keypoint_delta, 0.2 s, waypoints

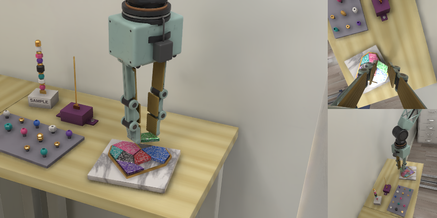R -26 496 846, -1 100 2, 76 -1 65, 38. Camera 560, 1 47 88, 100 -3 0

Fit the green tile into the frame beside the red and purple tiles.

R504502458517500494486501496
